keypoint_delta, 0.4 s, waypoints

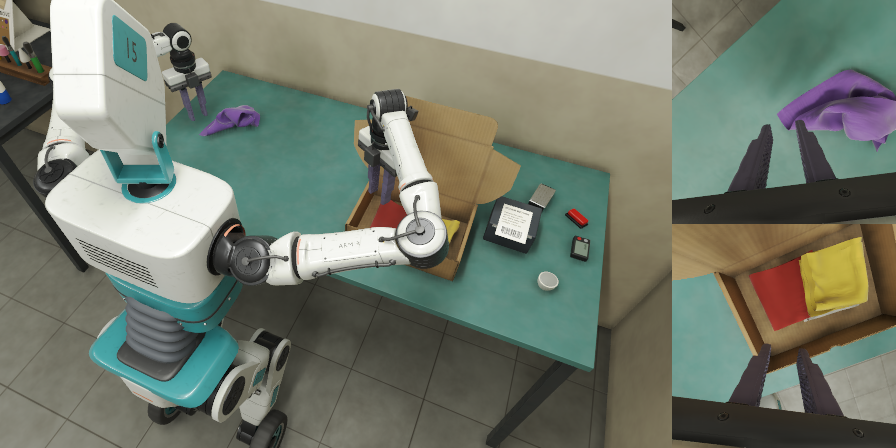R 112 841 784, 1 100 -1, 59 -1 -81, 36. L -435 933 1213, 0 100 0, 80 0 60, 32. Base. Camera 1018, 0 77 63, 100 -1 0

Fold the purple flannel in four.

R406501520487496513444500493 L501544515481500511523500487 B500500500
